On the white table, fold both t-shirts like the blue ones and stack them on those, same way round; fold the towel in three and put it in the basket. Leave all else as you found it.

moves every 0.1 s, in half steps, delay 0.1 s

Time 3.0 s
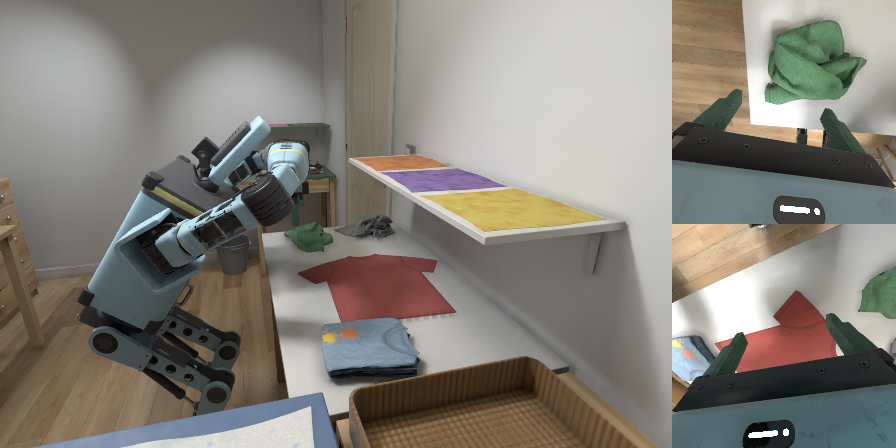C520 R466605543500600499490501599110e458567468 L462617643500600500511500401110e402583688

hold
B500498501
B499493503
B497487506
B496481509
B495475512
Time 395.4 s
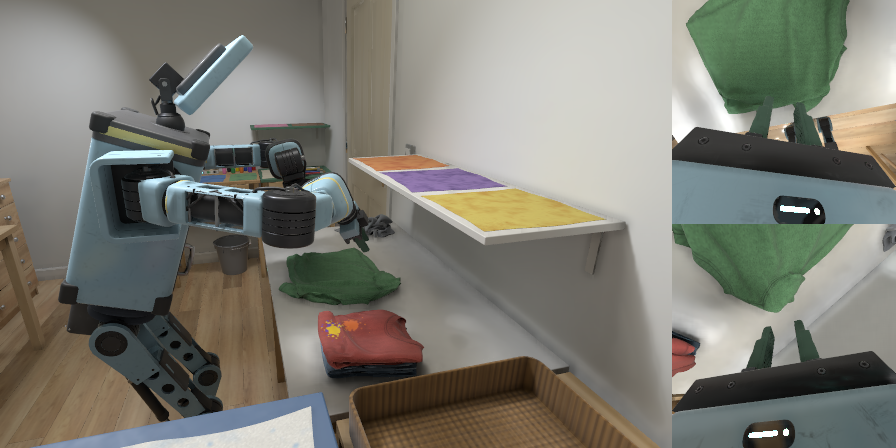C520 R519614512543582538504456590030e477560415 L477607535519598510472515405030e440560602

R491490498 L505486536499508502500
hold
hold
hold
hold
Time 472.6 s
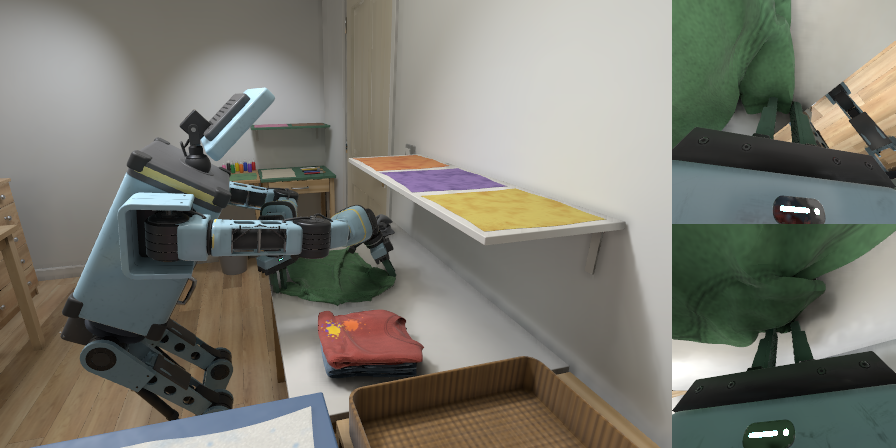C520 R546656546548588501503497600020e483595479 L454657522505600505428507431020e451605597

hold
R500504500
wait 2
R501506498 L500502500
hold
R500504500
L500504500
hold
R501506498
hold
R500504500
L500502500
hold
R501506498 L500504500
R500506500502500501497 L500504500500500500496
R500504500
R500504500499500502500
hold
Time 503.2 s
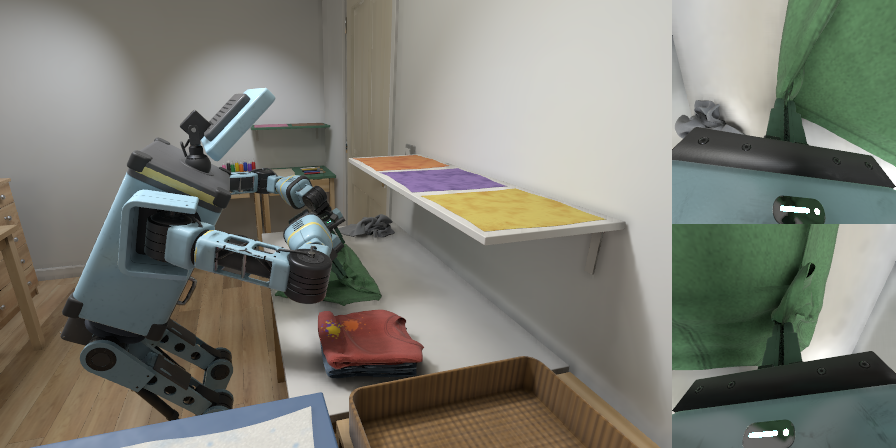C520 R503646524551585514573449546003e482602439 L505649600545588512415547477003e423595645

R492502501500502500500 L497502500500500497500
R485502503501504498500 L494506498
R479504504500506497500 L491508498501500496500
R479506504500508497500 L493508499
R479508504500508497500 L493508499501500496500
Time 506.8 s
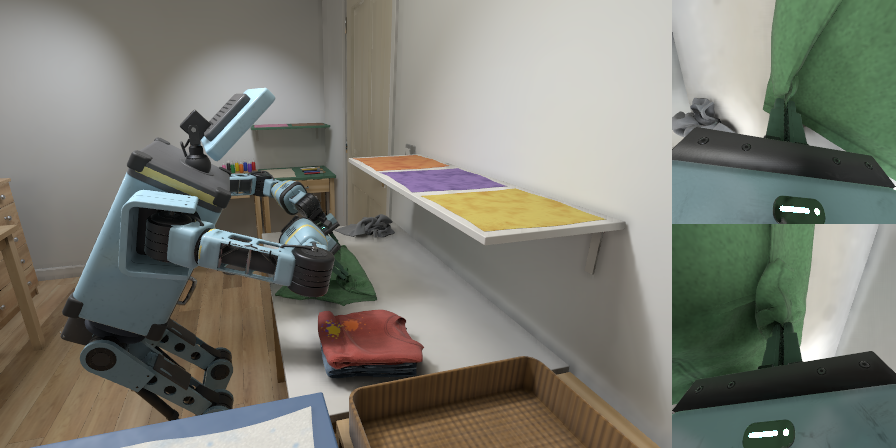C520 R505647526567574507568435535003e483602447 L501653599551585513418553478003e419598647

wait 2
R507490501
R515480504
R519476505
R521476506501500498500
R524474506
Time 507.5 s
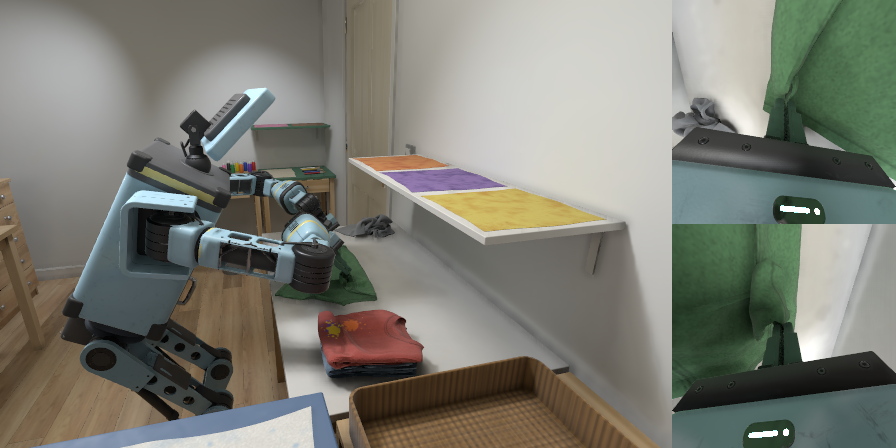C520 R509642527567574507568435535003e484600447 L501653599551585513418553478003e419598647

R525472504500500497500
R526474505500500497500
R528474506
R529474505501500496500
R528474506
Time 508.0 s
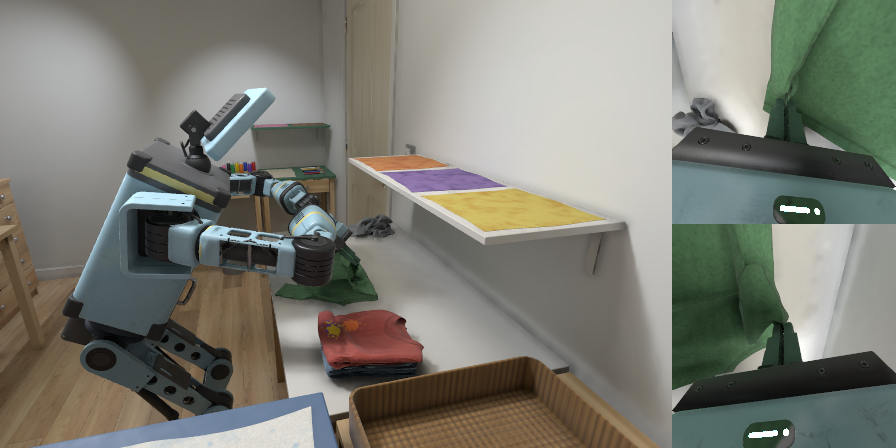C520 R516635529569572507566433535003e485596448 L501653599551585513418553478003e419598647

R529474508504500495500
R531474506504500495500
R531476506501500496500
R531478506501500496500
R528480506504500495500
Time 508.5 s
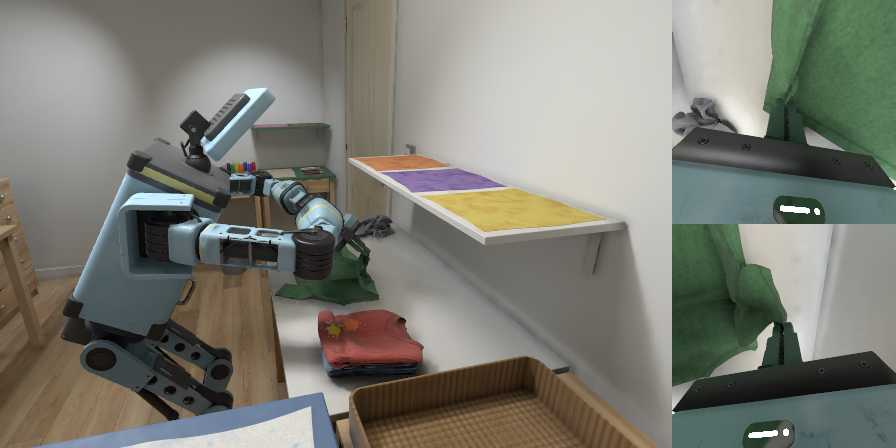C520 R524628531572569508563430534003e485592449 L501653599551585513418553478003e419598647

R528480506504498495500
R526482505
R522484504501500498500
R512492504501500498500
R504498501
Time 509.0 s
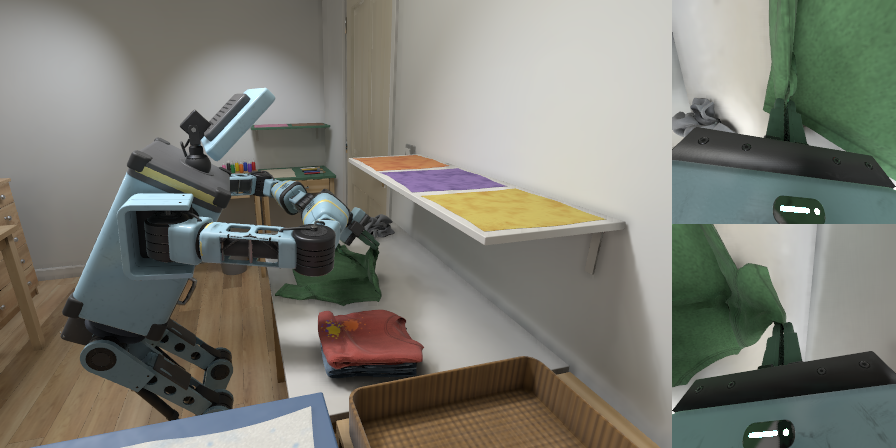C520 R531624532573567510562428533003e485591449 L501653599551585513418553478003e419598647

hold
hold
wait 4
R488500499501500498500
R477500497504502495500
R472500494504502495500
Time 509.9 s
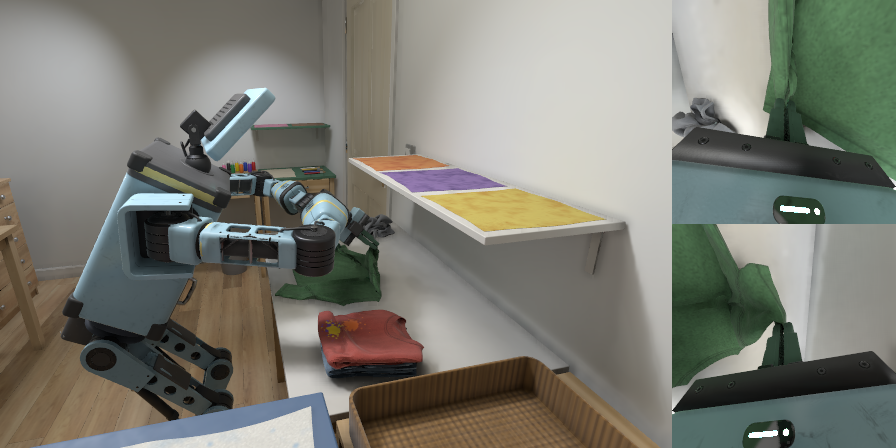C520 R528624532574566511560427532003e485591448 L501653599551585513418553478003e419598647

R469500494504502495500
R468500493503502492500
R466502494503502492500e499500492
R466504494505500494500
R465506493506500495500
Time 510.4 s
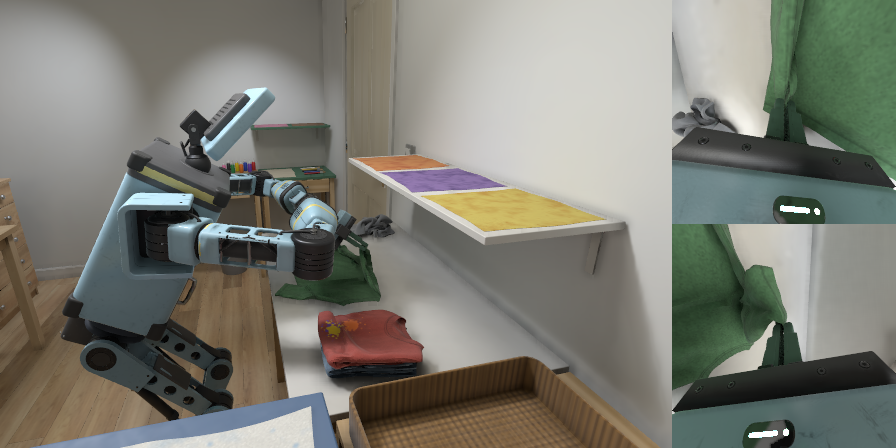C520 R519624530578561513556422528003e485592446 L501653599551585513418553478003e419598647

R466510491506502495500
R466514494506502495500
R466518494506500495500e498504499
R469518494505500494500e501486498
R471518495505502496500e503480502 L500500500
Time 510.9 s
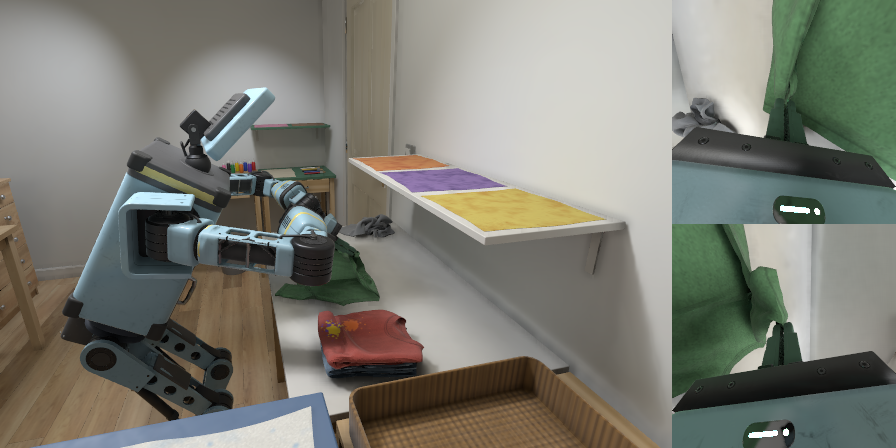C520 R510628528582556516552418523003e485593444 L501653599551585513418553478003e419598647

R472520496504502498500e504484505
R474522495504502498500e504484505
R475522496504502498500e504482508
R480520497504500498500e501492508
R484520498504500498500e501496508
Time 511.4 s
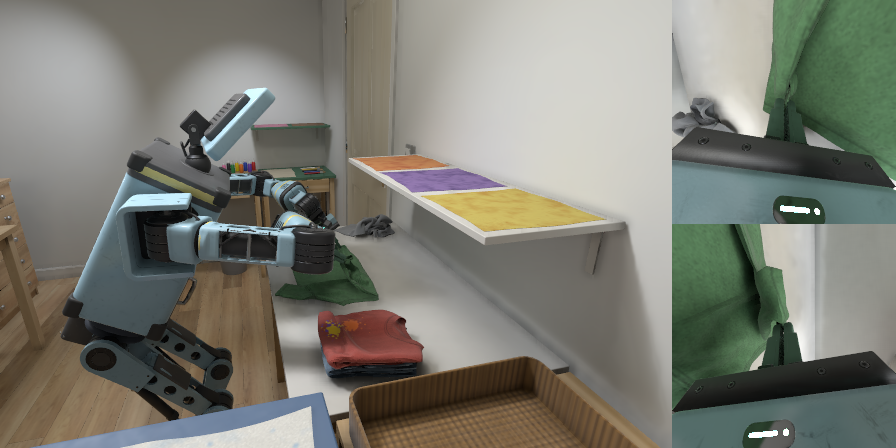C520 R503634527583553517550416519003e485590447 L501653599551585513418553478003e419598647

R488512499
hold
R500500500
hold
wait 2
R496506499
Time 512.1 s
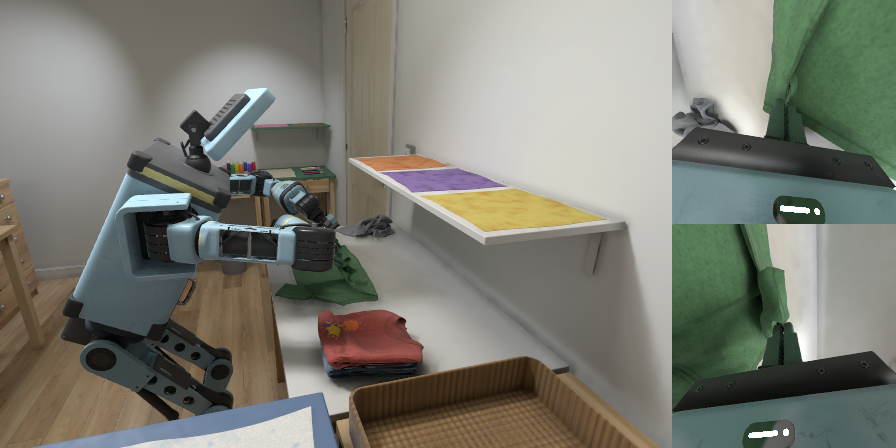C520 R502635527583553518550415518003e485589447 L501653599551585513418553478003e419598647

R488512499e501494508
R484514498e502488514
R484514498e502490514
R485516496e500494513
R488512499e501492511
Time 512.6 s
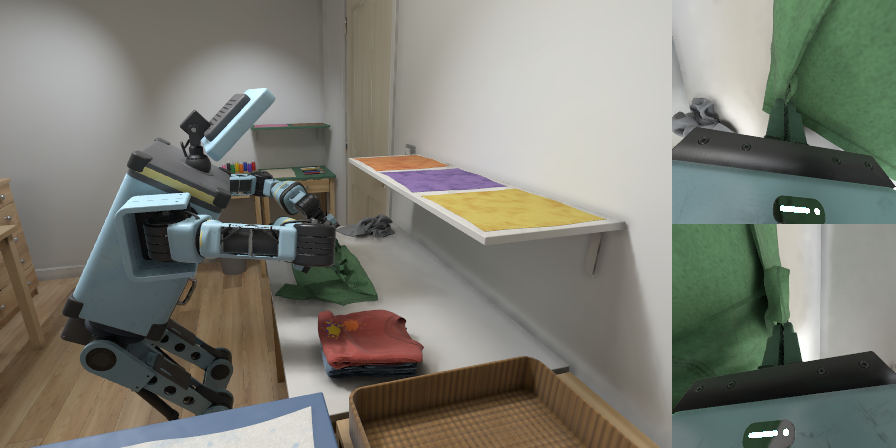C520 R498639526583553518550415518003e486588450 L501653599551585513418553478003e419598647

R493508499
hold
hold
hold
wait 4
R498500499500500500510e500492503
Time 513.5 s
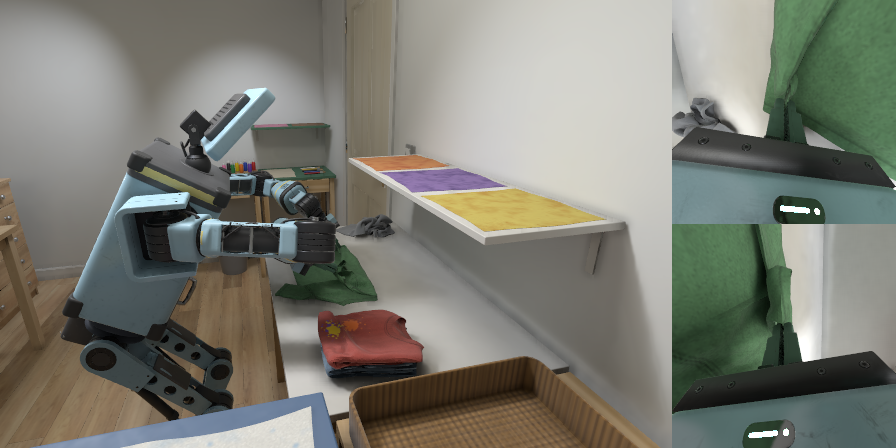C520 R497640526583553518550415518003e486587451 L501653599551585513418553478003e419598647

R498500499499500502512e501484506
Re500480510
R500500500500500500507
R498502499
hold
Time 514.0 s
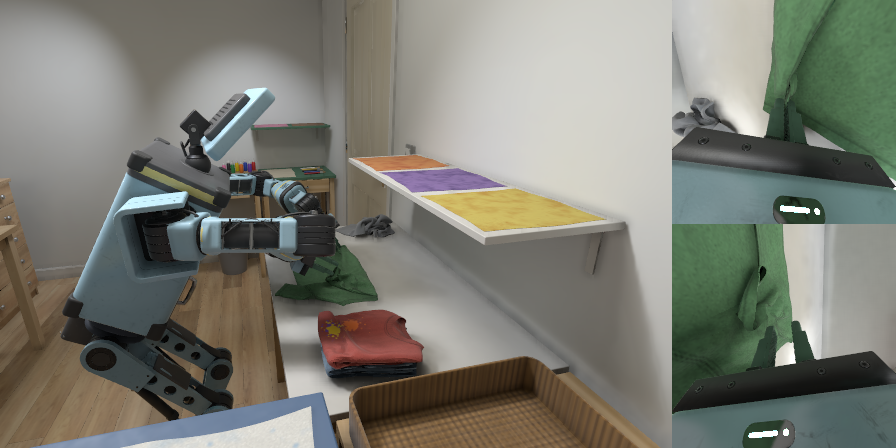C520 R497640526583553517551416518022e486584452 L501653599551585513418553478003e419598647

hold
Re500492503
hold
hold
hold
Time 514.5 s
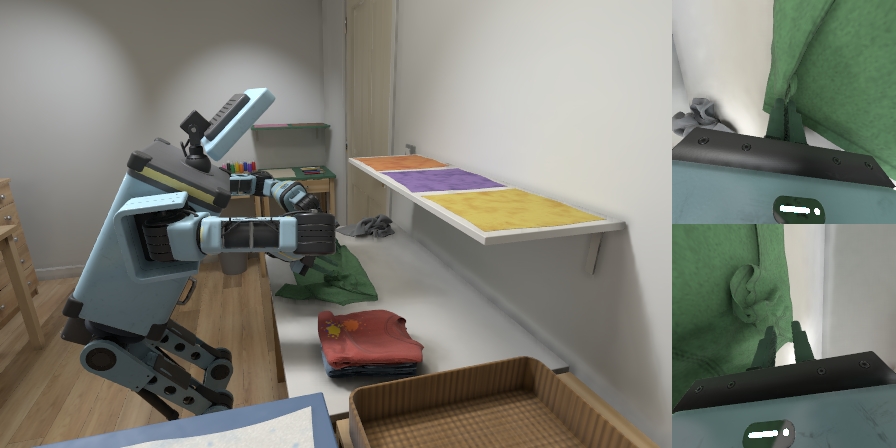C520 R496640526583553517551416518022e486583453 L501653599551585513418553478003e419598647

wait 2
R490494497499500502500
R478488493499500504503e499482504
R472484494499500504500e499476507
R472482494499500504500e497470513
R472484494499500504500e497472513
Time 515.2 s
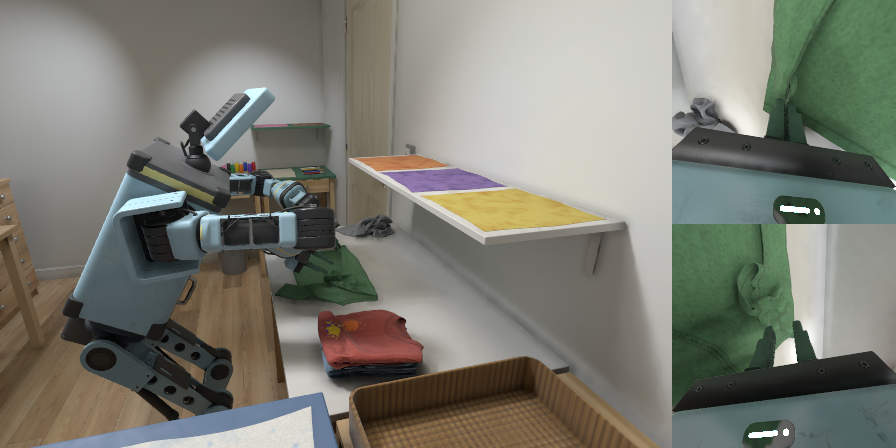C520 R491637524581556517553417519025e486578454 L501653599551585513418553478003e419598647

R475488493499500504500e497478510
R485492496e498484506
R496498499e499492504
hold
hold
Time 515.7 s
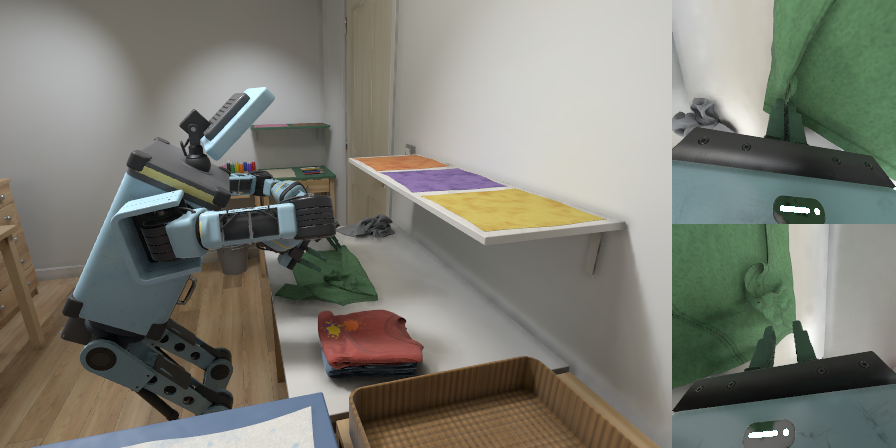C520 R488636523580558517555418519025e485575456 L501653599551585513418553478003e419598647

hold
hold
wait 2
L500500500500500500510
L500500500500500500515
L497500500
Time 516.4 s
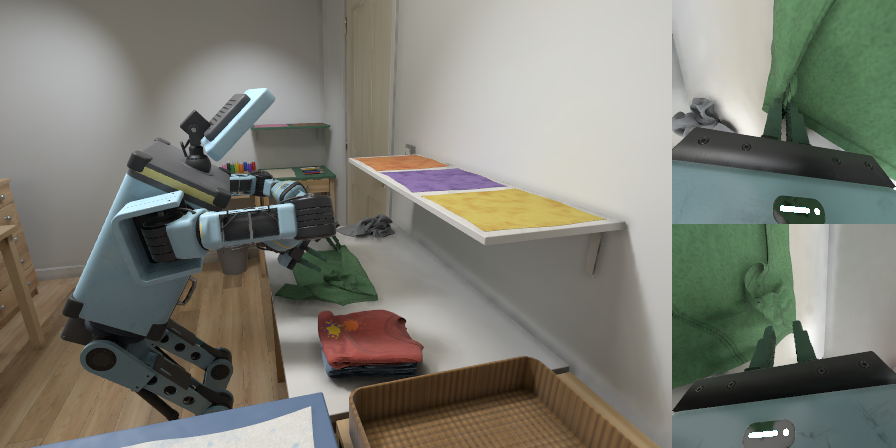C520 R488635523580557517555418519025e485575455 L501653599551585513418553478018e419598647

hold
L500500500500498500500
hold
L500500500
hold
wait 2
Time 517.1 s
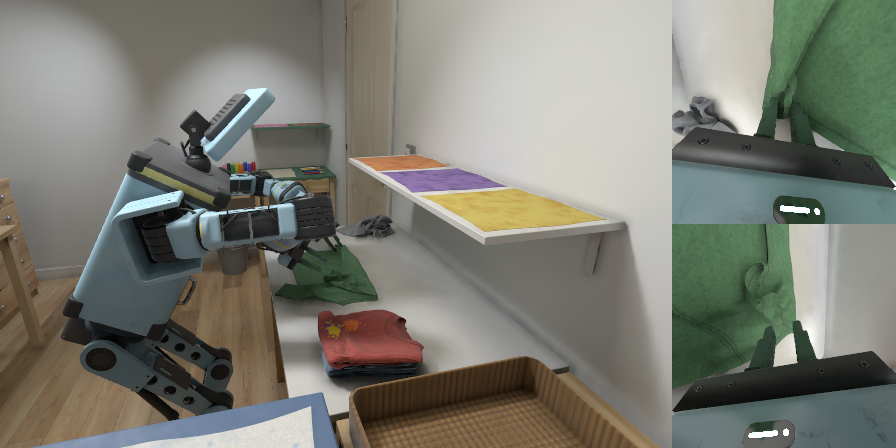C520 R488635523580558517555418519025e485575455 L501653599551585514418553477018e419598647

R502498504495496506500 L498500499
R505498509490490510496 L497500498
R507498511486486512500 L494498498e499492502
R507500511486486515495 L494496498
R509500512486486515497 L494492498
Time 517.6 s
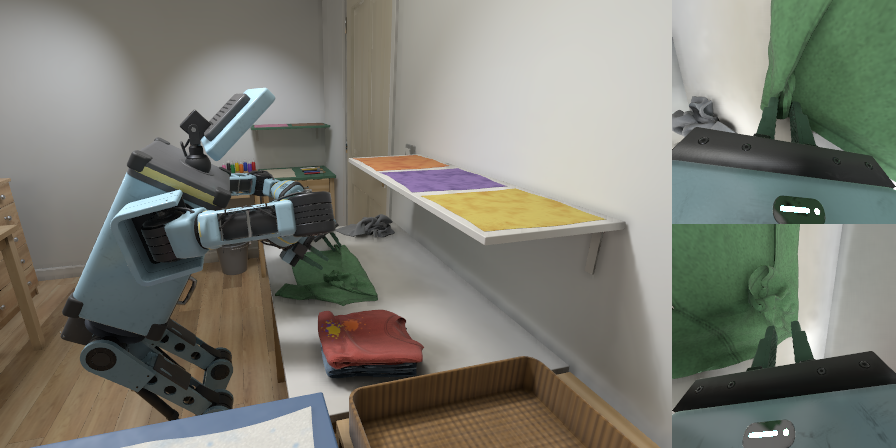C520 R489635525573566518559426531019e485571453 L500653599551585514418553478018e419597647

R509500512486484515496 L491492498500502500503
R507500511485482516500 L490488500
R506502512482482517497 L490488500
R506502512482482517500 L488486499
R506502512484482518500 L487486497
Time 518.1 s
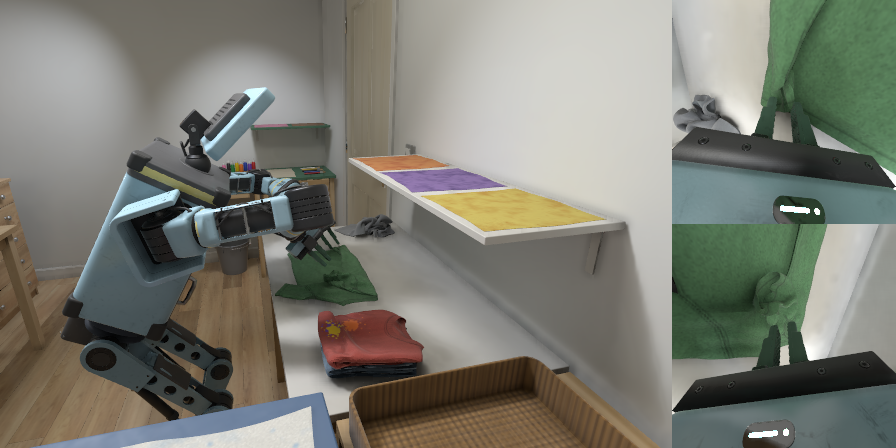C520 R491636529559579517563442552012e484566451 L497650598551585513418553478021e417596649

R507502511484482518500 L486484499500500503500
R509502512485480516496 L483482499499500504503
R509504515485478516500 L480476500498500506500
R509506515488476516500 L476470502498500509500
R508508516489476517500 L470464502497500510500
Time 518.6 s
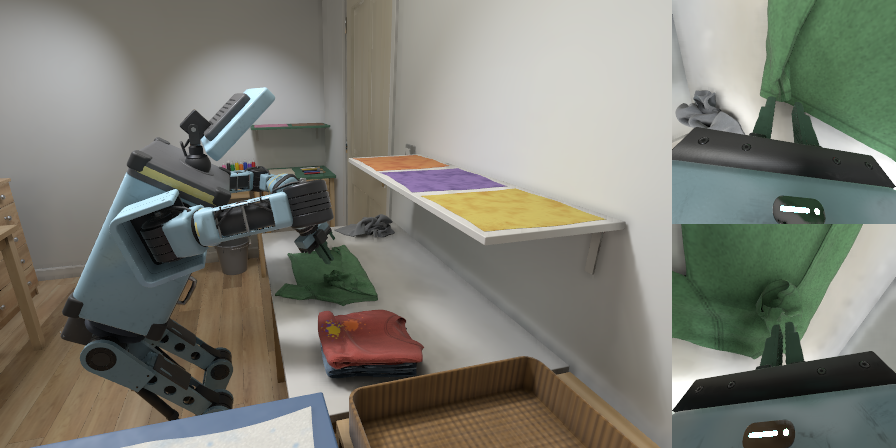C520 R493637532542589515558461571006e483565451 L492643598547587512416549478024e415593650

R507508513488476516500e500496510 L468460503497500510500
R507510513488476516500 L469458504499500512500
R506512512488476516497 L472462504499500512503
R504514508488478516500 L476468502497500510500
R502514507489478514500 L480472502497500510500
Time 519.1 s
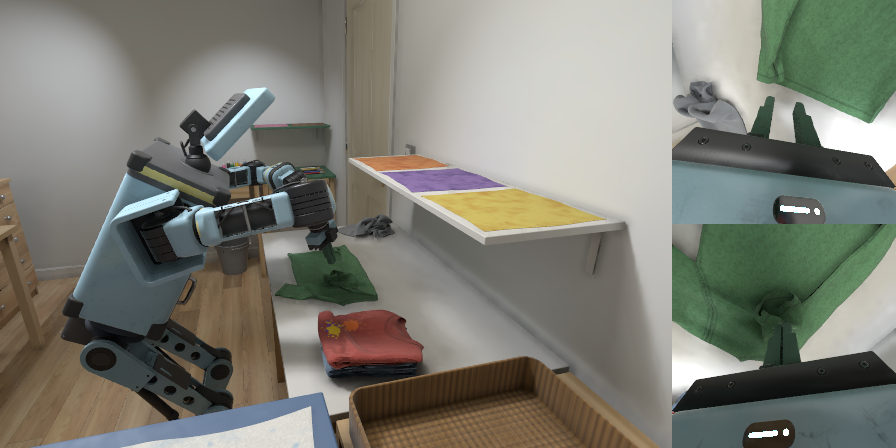C520 R495640535525596511545478587000e484566454 L484633599539592510411540477027e413587653

R501514506490480513500 L486482502498500509500
R499516502491484511500 L492490501498500509500
R500524500495490506500
R500534500
R500540500
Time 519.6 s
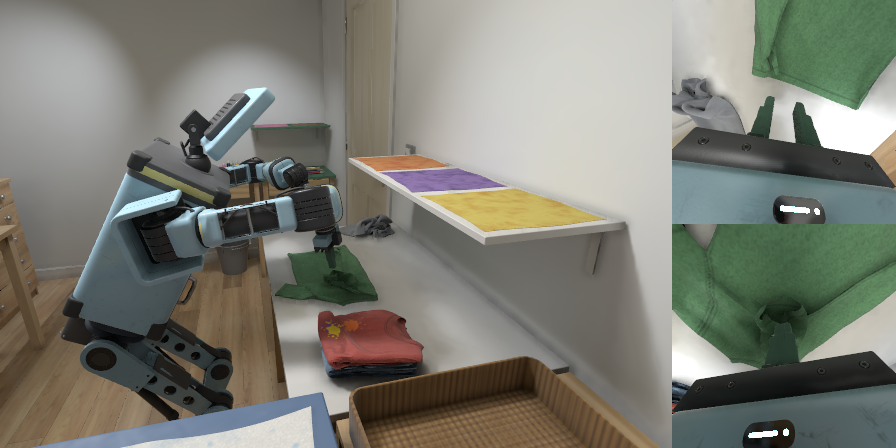C520 R495646536516598508535487593000e485571457 L482630599533594509409534476027e413585653

R501538498
R500524500
R500508500
hold
hold
hold
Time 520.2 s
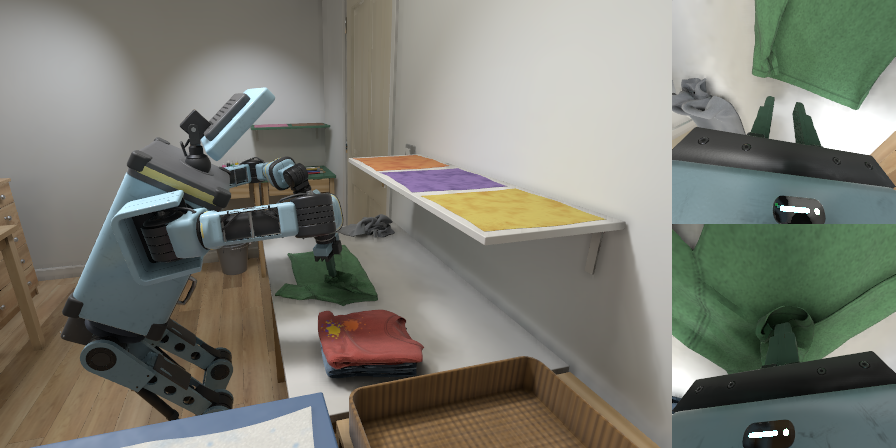C520 R495651536516598508535487593000e485574458 L482630599533594509409534476027e413585653

R500500497500500500509
R498500493500500500518
R497500490
R496500489499500502515
R496500489
R496502489500500500512
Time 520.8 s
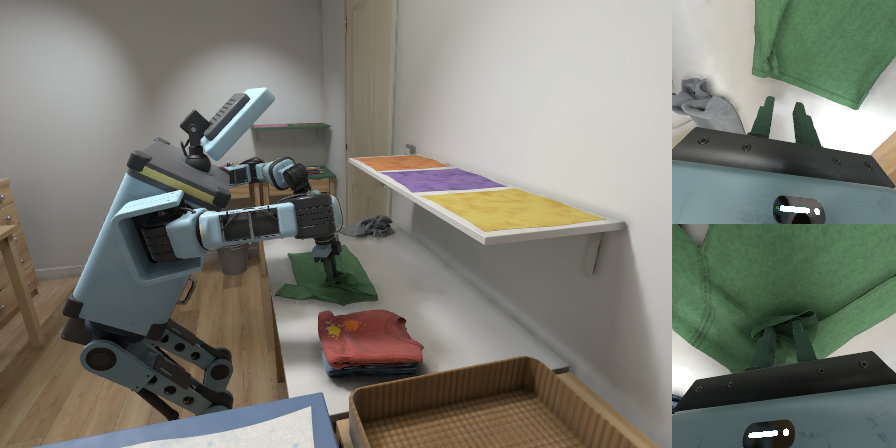C520 R494651534515599507535488593030e485574455 L482630599533594509409534476027e413585653

R496502489
R496500489500500500512
R497500488
R497502488500500500510
R497502490
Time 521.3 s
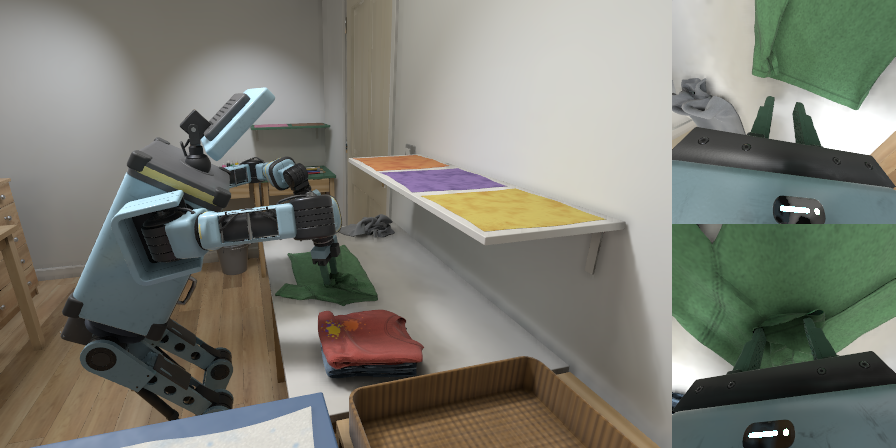C520 R493652531516598508535487593061e485573452 L482630599533594509409534476027e413585653

R498500493
R498500496
hold
hold
hold
R500478500500500500497e497480500 L476502494498500503500e492494504
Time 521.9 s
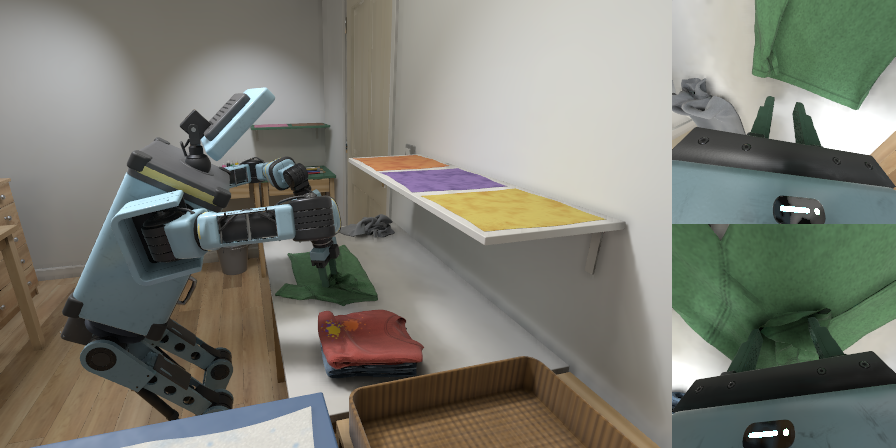C520 R493652529516598508535487593064e485573451 L482630599533594509409534476027e413585653

R498458499500500500495 L455504490495500509500e481492511
R496454499 L450506489494500511500
R496460499499504502500 L457506490494500511500
R494470498499512504500 L468506493495500509500
R491474498501522508495 L476506494
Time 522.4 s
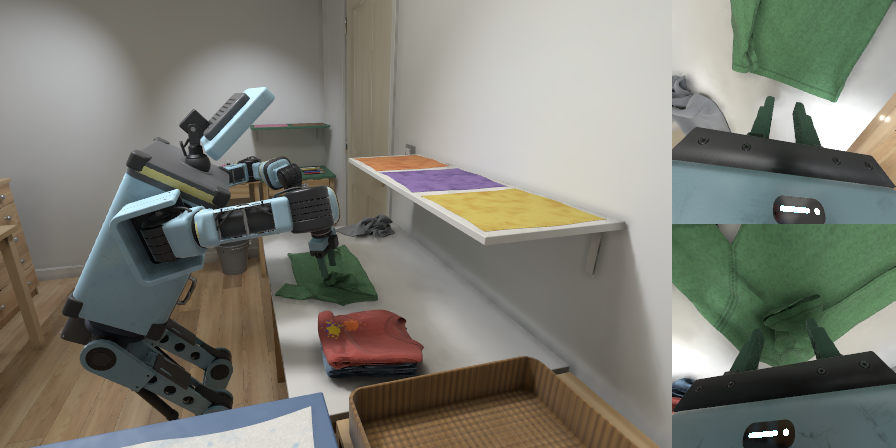C520 R492642529515599507537488592059e484567450 L471631597526597505407526475027e408585655

R486480495501528508500 L481506495498500503500
R482480491501528508497 L482504497496500505500
R477480490500528510500 L484504498
R475482490501530511496 L487506497499500504500
R471484488501530511500 L490506497498500506500
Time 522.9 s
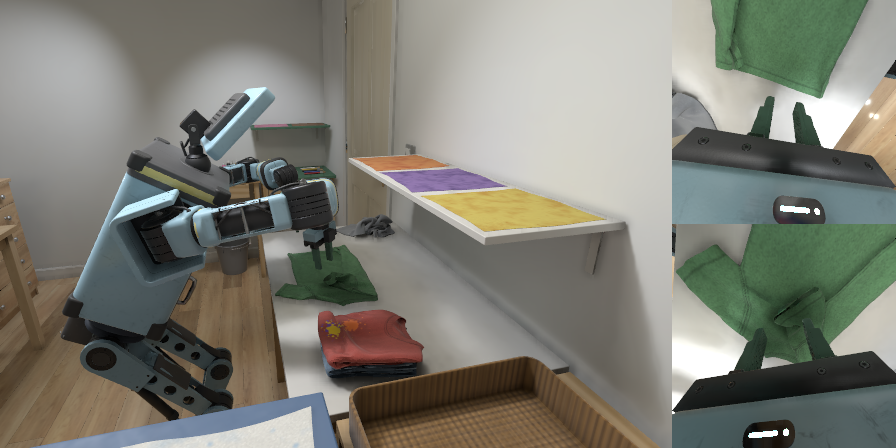C520 R487636527508600505561491579047e483564448 L466633596523597503406522474027e407586656

R470486487500532510497 L490504497496500505500
R467488487500532510500 L487504497496500505500
R467490487501532511497 L487506497
R469492488501532511500e495490484 L490506497499500504500
R467496487500532510500 L490506497498500506500
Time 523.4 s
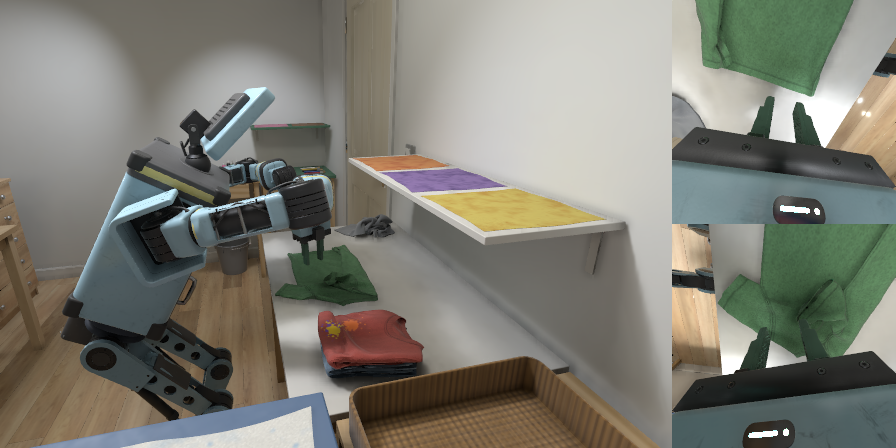C520 R478633523500600505582498557041e482562444 L463634595518598500405518474027e406586656

R470498487498532509500 L490508497496500505500
R471500488499532507496 L488508496496500505500
R472502491498532506500 L488508496498500506500
R472504491495530506500 L488508496499500504500
R473506489494530505500 L488510496499500504500
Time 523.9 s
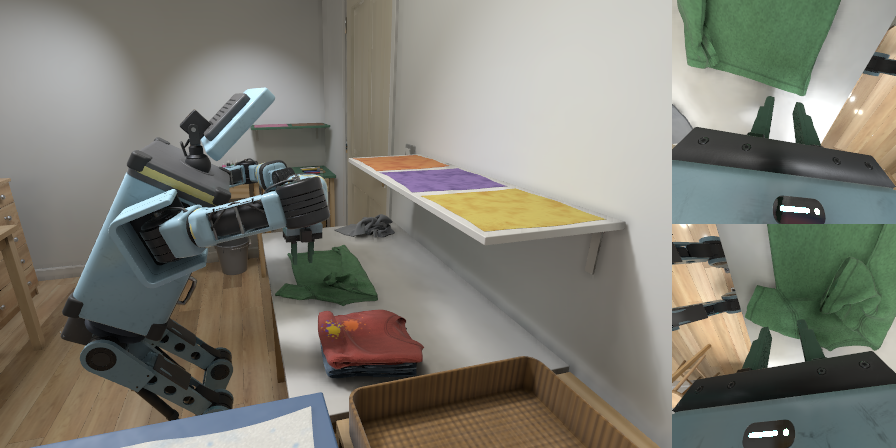C520 R470633520494600504596504529037e481561442 L460636594513599498404512473027e405587656

R473508489494530505497 L488510496498500506503
R473510489495530506500e497492500 L488512496498502506500
R475510490496530505500 L491512495498502503500
R473512492496528505500 L491510495498500503500
R473512492496526505497 L491510495499500504500
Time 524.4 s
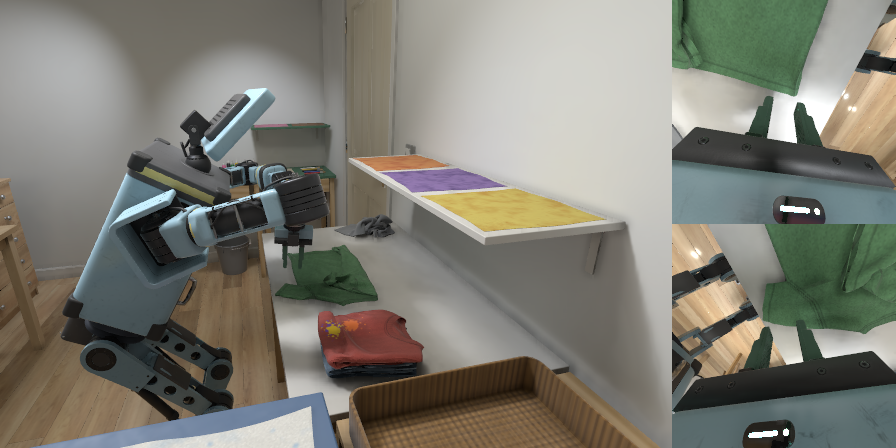C520 R463635517490600502600510500034e481560443 L457639593509599496404508474030e405589656

R475514490496526505500 L491512495499500504500e500500500
R476516492496526505500 L494510495499500504500e503496500
R478516493496522505500 L494508495498500503500
R482514494496520505500 L494508495498500503500
R490508497499512502500 L496506499
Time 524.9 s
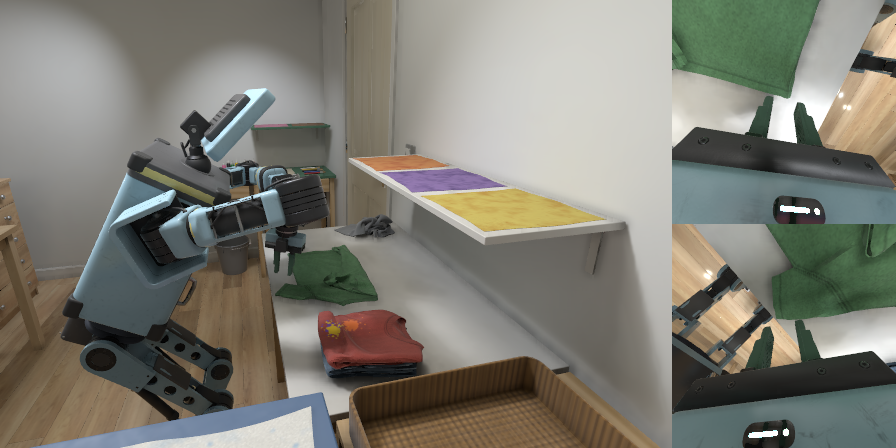C520 R456639515486599501596513476031e481561443 L455642591505600494404504474030e405589656

hold
L500500500
R500500500
R500502500498500499500
R498512506495504496500 L501508496500500503500
R497526513493510492500 L499516492
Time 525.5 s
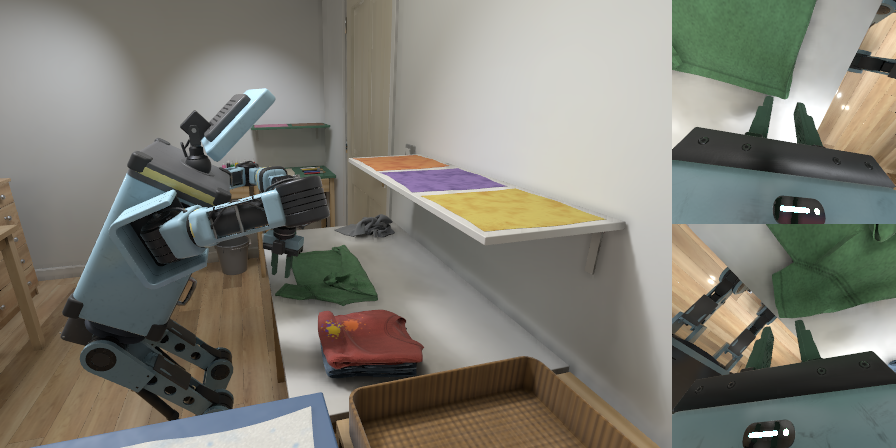C520 R455640515487599500595513472031e482561445 L454643591505600494404503474030e406590656

R498536516490512490500 L499524492500500503500
R499538514489512489500 L498528493500500503500
R499540507490510490500e504504551 L498532496500500503500
R502540501493508492500e504510534 L500534497500500503500
R502538501e505516519 L501536498
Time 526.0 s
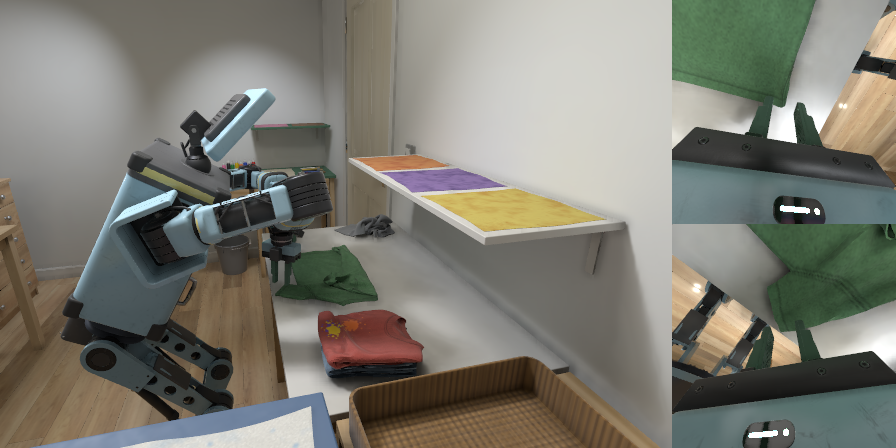C520 R455650518496600492592501462031e483563458 L454650589502600495403500474030e408593655

R500536500 L500534500
R500520500 L500520500
hold
L500500500
hold
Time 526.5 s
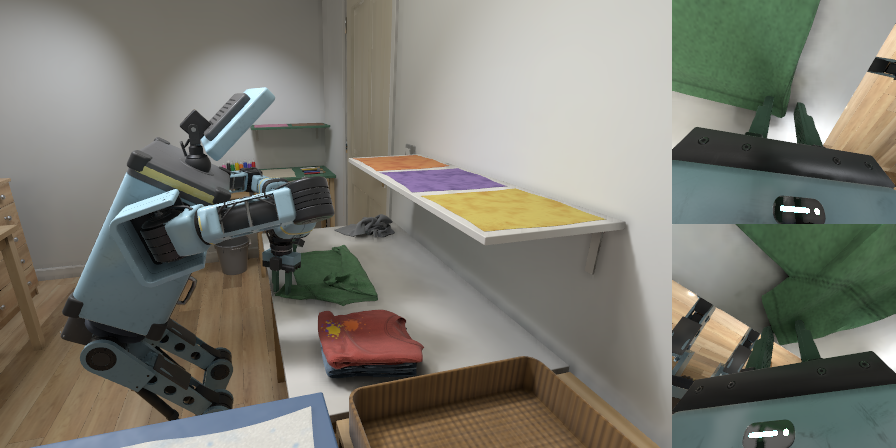C520 R455656518496600492592500461031e484566459 L454656589501600495403500474030e408595654

R500500500
R500502500 L500502500
hold
R500502500 L500502500
R500504500500500500497 L500504500500500500496
hold
R500502500 L500502500
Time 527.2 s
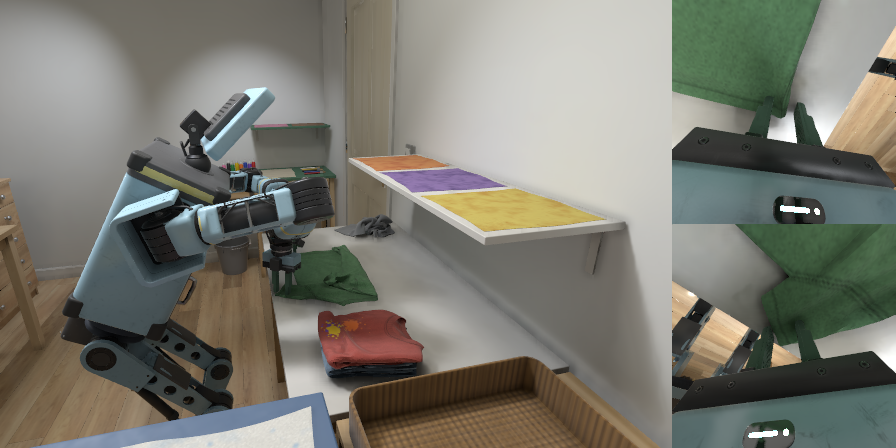C520 R455657518496600492592500461028e484566459 L454657589501600495403500474026e407596654

R500504500 L500502500
L500504500
R498502499
hold
hold
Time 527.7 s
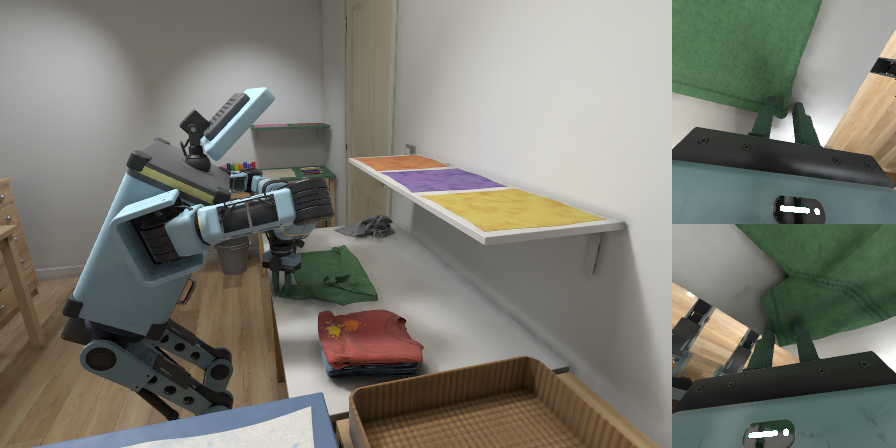C520 R455657518497600492592500461028e484566459 L454657589501600495403500474026e407596654

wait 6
R500504500 L498504499
hold
R500502500 L500502500
hold
hold
hold
hold
L500504500
R500504500
hold
hold
R500502500 L500502500
hold
hold
hold
L498504499
R500504500
L500502500
hold
R500502500 L500504500
hold
hold
hold
L500502500
R500504500
hold
hold
R500502500 L500504500
hold
hold
hold
L500502500
R500504500
hold
R500502500
L500504500
R500502500500500500496 L500504500500500500497
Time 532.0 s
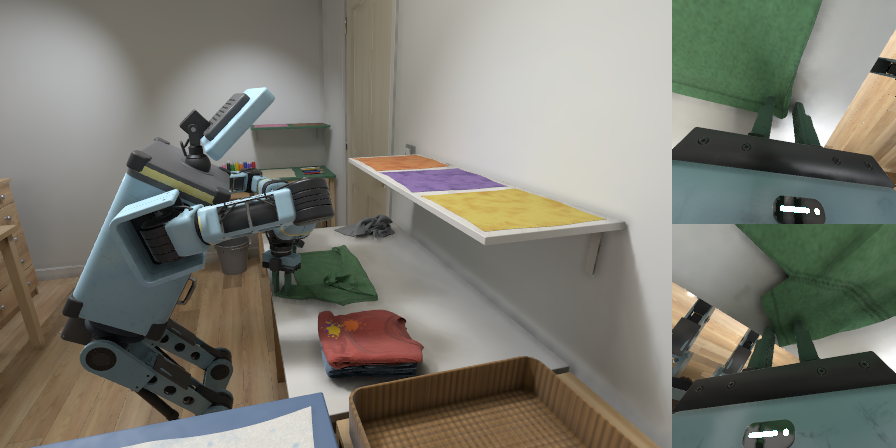C520 R455657518497600492592500461028e484566459 L454657589501600495403500474026e408596654

hold
R500504500
L498502499
R500502500
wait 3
L499504502
hold
hold
R500504500 L500502500
hold
L500504500
R500502500
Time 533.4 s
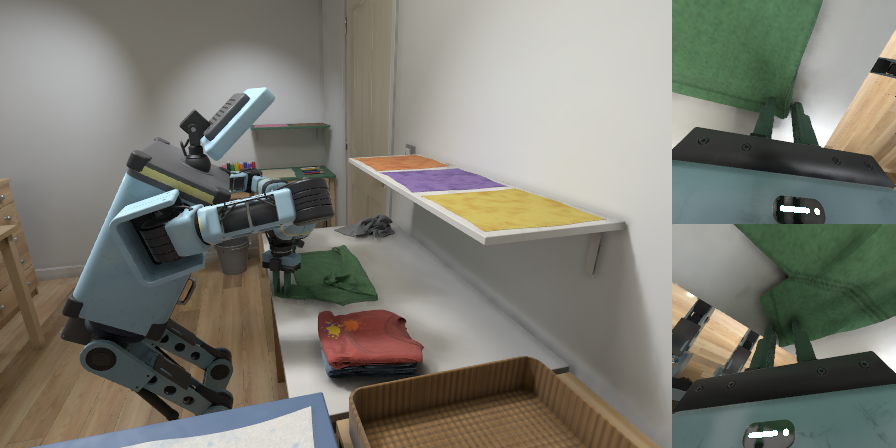C520 R455657518497600492592500461024e484566460 L454657589502600495403500474023e407596654

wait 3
L500502500
hold
hold
R500504500
hold
R500502500
L500504500
hold
hold
L499502502
hold
hold
L500504500
hold
R500504500
L500502500
hold
R500502500
hold
hold
L500504500
hold
hold
R500504500 L500502500
hold
hold
R500502500
hold
L500504500
hold
L500502500
R500504500
R500504500499500502496 L500502500499500502496
hold
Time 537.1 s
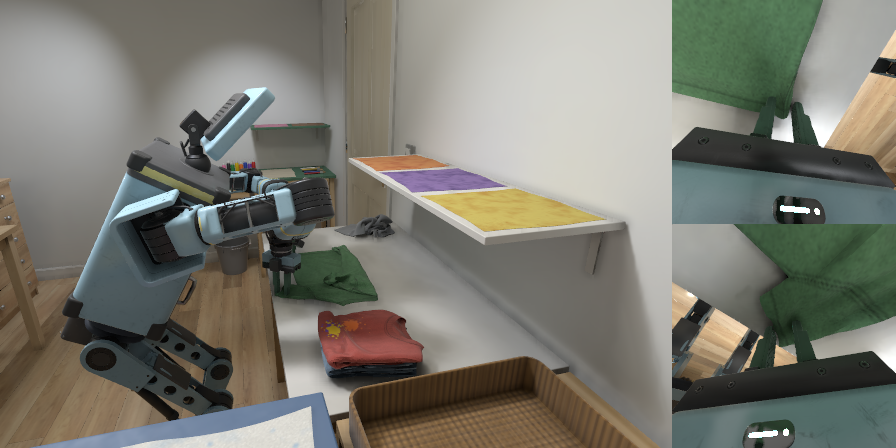C520 R455657518497600492592500461023e484566460 L454657589501600495403500474023e407596654

R500502500 L500504500
hold
R500502500502500501496 L498502499500500500496
hold
R498504499500500500496 L500504500500500500497
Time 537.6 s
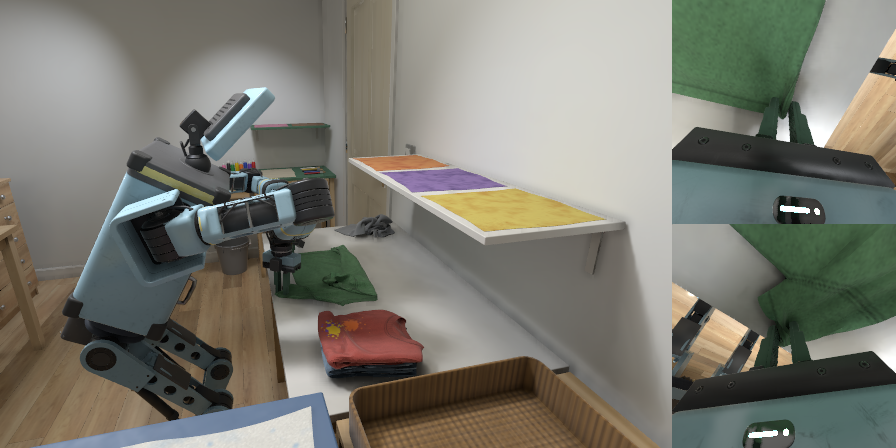C520 R455657518496600492592500461017e484566459 L454657589501600495403500474015e407596654

hold
R500502500500500500497 L499502502499500502497
hold
R500502500500500500497 L500502500500500500497
L500504500500500500495
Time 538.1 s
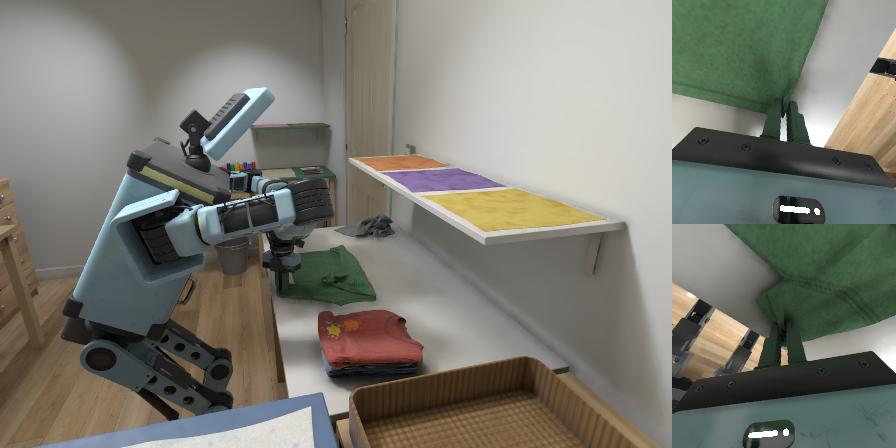C520 R455657518497600492592500461005e484566459 L454657589501600495403500474003e407596654

R500504500499498502505 L500504500500500500506
L500502500
R500502500500500500500
R500502500500500500497
R501504498500500500500
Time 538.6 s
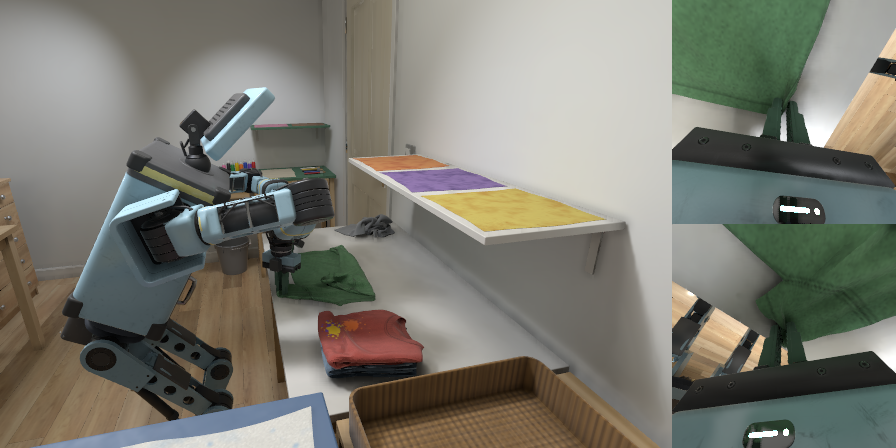C520 R455657518497600492592500461007e484566459 L454657589501600495403500474009e407596654

hold
R500502500500500500505 L500504500
hold
L500502500
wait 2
R500504500
hold
R500502500500500500497 L500504500
hold
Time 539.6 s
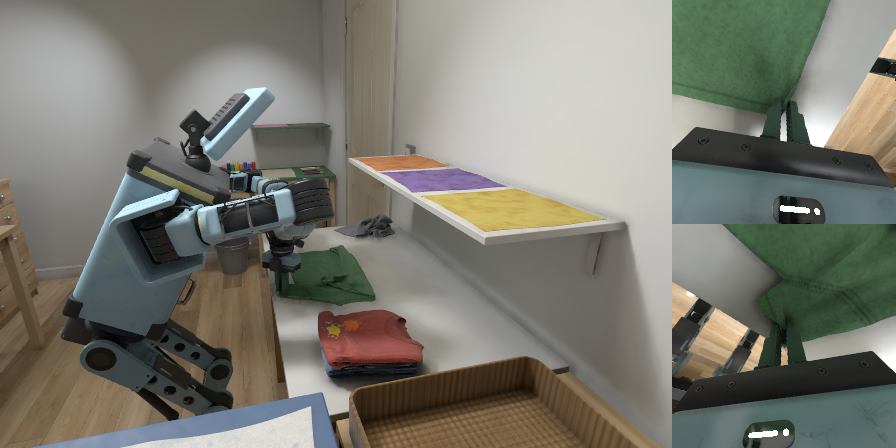C520 R455657518497600492592500461010e484566459 L454657589502600495403500474009e407596654

L500502500
R500504500499500502505
hold
hold
R501502498
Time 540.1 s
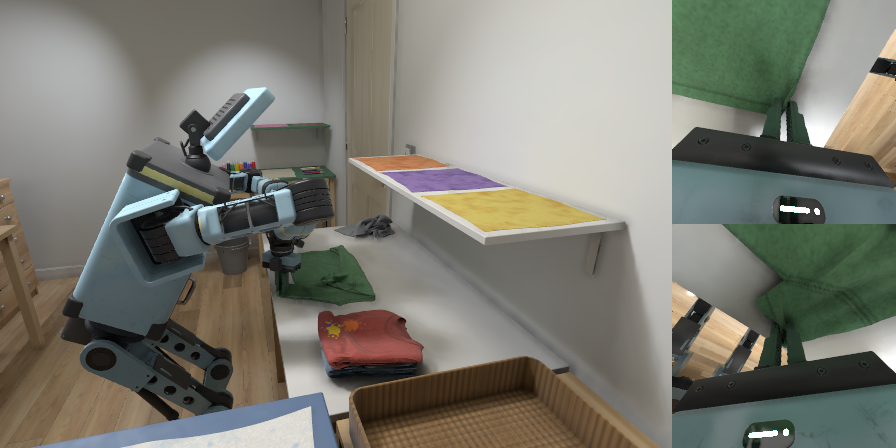C520 R455657518496600491592500461009e484567460 L454657589502600495403500474009e407596654

L500504500
hold
L500502500
hold
R500504500
hold
hold
R501502498 L500504500
hold
hold
L500502500
R500504500
hold
R500502500
hold
L500504500
hold
L500502500
hold
hold
R500504500
hold
R500502500
L500504500
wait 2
R500502500500500500497 L500502500499500502497
hold
